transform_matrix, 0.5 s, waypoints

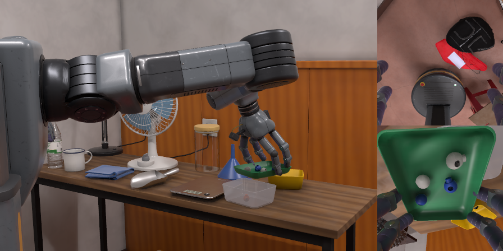R 486 -742 126, 15 -38 -92, 93 37 0, 102, tips 22 -63 176, 22 59 176, -22 53 176, -22 -54 176. L 616 -2 219, 0 0 -100, 0 -100 0, 151, tips 22 88 176, 22 -88 176, -22 -88 176, -22 88 176. Camera -893 -267 464, 98 -16 -15, -17 -99 -2
right matrix: -0.342 0.928 0.147 0.486 0.849 0.372 -0.375 -0.742 -0.403 -0.004 -0.915 0.126; gripper: 0.102; thumb: 0.022 -0.063 0.176; index: 0.022 0.059 0.176; middle: -0.022 0.053 0.176; ring: -0.022 -0.054 0.176
left matrix: 1.000 0.000 0.000 0.616 0.000 -1.000 0.000 -0.002 0.000 0.000 -1.000 0.219; gripper: 0.151; thumb: 0.022 0.088 0.176; index: 0.022 -0.088 0.176; middle: -0.022 -0.088 0.176; ring: -0.022 0.088 0.176

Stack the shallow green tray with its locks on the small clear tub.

right matrix: -0.498 0.838 0.223 0.525 0.768 0.545 -0.336 -0.711 -0.403 0.004 -0.915 0.105; gripper: 0.087; thumb: 0.022 -0.052 0.176; index: 0.022 0.042 0.175; middle: -0.022 0.037 0.175; ring: -0.022 -0.037 0.175
